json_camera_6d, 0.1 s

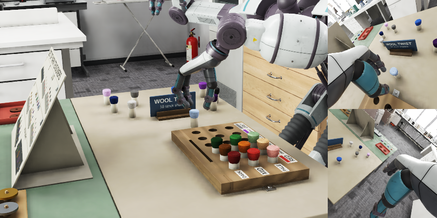R 27 -416 2014, 4 95 30, -83 19 -52, 119, tips 21 -14 152, 30 130 154, 6 130 155. L 100 -20 1453, 3 95 30, 89 11 -45, 39, tips 22 -28 153, 34 -88 155, 9 -88 154. Base. Camera 1366, -4 -95 -30
{"right": {"position": [0.027, -0.416, 2.014], "rotation": [0.554, 0.232, -0.799, -0.832, 0.195, -0.520], "gripper": 0.119, "thumb": [0.021, -0.014, 0.152], "index": [0.030, 0.130, 0.154], "middle": [0.006, 0.130, 0.155]}, "left": {"position": [0.100, -0.020, 1.453], "rotation": [0.462, -0.280, 0.842, 0.886, 0.111, -0.450], "gripper": 0.039, "thumb": [0.022, -0.028, 0.153], "index": [0.034, -0.088, 0.155], "middle": [0.009, -0.088, 0.154]}, "base": [0.000, 0.000, 0.000]}

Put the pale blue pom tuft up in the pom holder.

{"right": {"position": [0.027, -0.416, 2.014], "rotation": [0.554, 0.231, -0.799, -0.832, 0.194, -0.520], "gripper": 0.119, "thumb": [0.021, -0.014, 0.152], "index": [0.030, 0.130, 0.154], "middle": [0.006, 0.130, 0.155]}, "left": {"position": [0.095, -0.025, 1.489], "rotation": [0.464, -0.286, 0.839, 0.885, 0.115, -0.451], "gripper": 0.039, "thumb": [0.022, -0.028, 0.153], "index": [0.034, -0.088, 0.155], "middle": [0.009, -0.088, 0.154]}, "base": [0.000, 0.000, 0.000]}
